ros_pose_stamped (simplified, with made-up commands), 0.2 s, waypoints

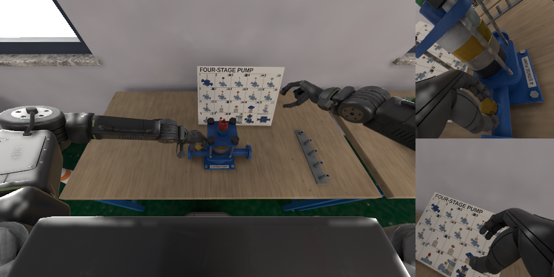R 517 -283 1092, 30 50 -81, 94 0 34, 38, tips 13 14 104, 20 65 105, 5 64 105, -8 34 55, -17 33 50. L 427 41 887, -1 0 -100, -50 87 1, 32, tips 13 -17 104, 20 -61 106, 6 -62 106, -8 -34 55, -18 -33 50. Base. Head 0 57. Camera 123 -2 1439, 54 0 -84, 0 -100 0
right_pose: {position: {x: 0.5172, y: -0.2834, z: 1.0917}, orientation: {x: -0.640, y: -0.706, z: -0.299, w: 0.061}}
right_gripper: {position: 0.0382}
right_thumb: {thumb_x: 0.0126, thumb_y: 0.0137, thumb_z: 0.1041}
right_index: {index_x: 0.0202, index_y: 0.0647, index_z: 0.1049}
right_middle: {middle_x: 0.0050, middle_y: 0.0642, middle_z: 0.1051}
right_ring: {ring_x: -0.0080, ring_y: 0.0340, ring_z: 0.0554}
right_little: {little_x: -0.0175, little_y: 0.0332, little_z: 0.0502}
left_pose: {position: {x: 0.4268, y: 0.0415, z: 0.8870}, orientation: {x: 0.259, y: -0.966, z: -0.002, w: 0.004}}
left_gripper: {position: 0.0317}
left_thumb: {thumb_x: 0.0131, thumb_y: -0.0175, thumb_z: 0.1042}
left_index: {index_x: 0.0200, index_y: -0.0615, index_z: 0.1055}
left_middle: {middle_x: 0.0058, middle_y: -0.0621, middle_z: 0.1056}
left_ring: {ring_x: -0.0081, ring_y: -0.0336, ring_z: 0.0547}
left_little: {little_x: -0.0180, little_y: -0.0328, little_z: 0.0496}
base: {forward: 0.0000, left: 0.0000, turn_left: 0.000}
head: {pan: 0.000, tilt: 0.999}

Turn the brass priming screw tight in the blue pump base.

right_pose: {position: {x: 0.5169, y: -0.2818, z: 1.0923}, orientation: {x: -0.640, y: -0.706, z: -0.297, w: 0.059}}
right_gripper: {position: 0.0384}
right_thumb: {thumb_x: 0.0127, thumb_y: 0.0135, thumb_z: 0.1041}
right_index: {index_x: 0.0201, index_y: 0.0649, index_z: 0.1049}
right_middle: {middle_x: 0.0049, middle_y: 0.0642, middle_z: 0.1050}
right_ring: {ring_x: -0.0080, ring_y: 0.0348, ring_z: 0.0551}
right_little: {little_x: -0.0173, little_y: 0.0332, little_z: 0.0503}
left_pose: {position: {x: 0.4275, y: 0.0412, z: 0.8875}, orientation: {x: 0.478, y: -0.879, z: 0.003, w: 0.000}}
left_gripper: {position: 0.0203}
left_thumb: {thumb_x: 0.0131, thumb_y: -0.0215, thumb_z: 0.1052}
left_index: {index_x: 0.0200, index_y: -0.0555, index_z: 0.1055}
left_middle: {middle_x: 0.0048, middle_y: -0.0561, middle_z: 0.1056}
left_ring: {ring_x: -0.0081, ring_y: -0.0336, ring_z: 0.0554}
left_little: {little_x: -0.0174, little_y: -0.0329, little_z: 0.0490}
base: {forward: -0.0001, left: 0.0010, turn_left: 0.000}
